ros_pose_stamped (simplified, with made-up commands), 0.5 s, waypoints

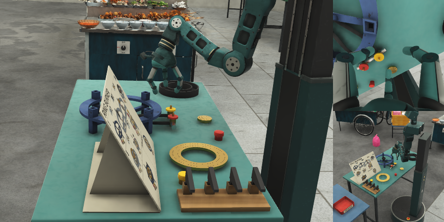R 331 -227 115, -13 -5 -99, -96 -23 14, 75, tips 0 -46 152, 40 23 152, -39 23 152. Base. Camera 848 1333 614, -30 -89 -34, -95 30 5
pose: {position: {x: 0.3314, y: -0.2270, z: 0.1150}, orientation: {x: 0.784, y: -0.616, z: -0.038, w: 0.061}}
gripper: {position: 0.0746}
thumb: {thumb_x: 0.0000, thumb_y: -0.0456, thumb_z: 0.1519}
index: {index_x: 0.0398, index_y: 0.0230, index_z: 0.1520}
middle: {middle_x: -0.0392, middle_y: 0.0227, middle_z: 0.1520}
base: {forward: 0.0000, left: 0.0000, turn_left: 0.000}

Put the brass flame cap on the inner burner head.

pose: {position: {x: 0.2171, y: -0.1932, z: 0.0613}, orientation: {x: 0.751, y: -0.660, z: -0.011, w: 0.018}}
gripper: {position: 0.0748}
thumb: {thumb_x: 0.0000, thumb_y: -0.0458, thumb_z: 0.1520}
index: {index_x: 0.0403, index_y: 0.0228, index_z: 0.1520}
middle: {middle_x: -0.0395, middle_y: 0.0229, middle_z: 0.1520}
base: {forward: -0.0002, left: 0.0000, turn_left: 0.000}
